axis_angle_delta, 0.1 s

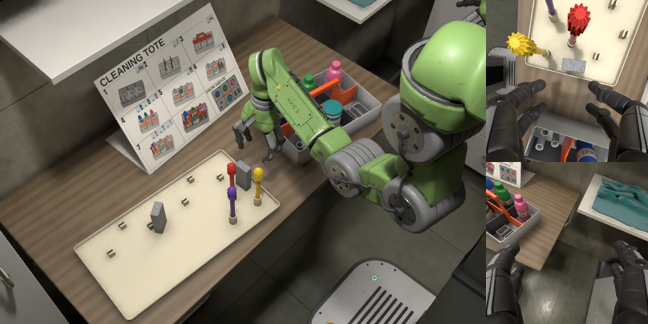R 326 -489 259, 73 16 -67, 36 -92 18, 126, tips 18 -74 147, 18 74 147, -18 74 147, -18 -74 147. L 481 139 132, -1 13 -99, 99 12 0, 58, tips 18 37 146, 18 -37 147, -18 -37 147, -18 37 147. Base. Camera -79 778 1204, 41 -43 -80, -73 -68 -1

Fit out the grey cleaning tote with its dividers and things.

right position: 0.0 0.0 0.0; rotation: -1.00 -0.08 -0.02 0.1; index: 0.0 0.0 0.0; middle: 0.0 0.0 0.0
left position: 0.5 1.9 -0.8; rotation: 0.43 0.00 -0.90 5.0; gripper: 5.9; thumb: 0.0 0.0 0.1; index: 0.0 0.0 0.0; middle: 0.0 0.0 0.0; ring: 0.0 0.0 0.0
base: 0.0 0.0 0.0
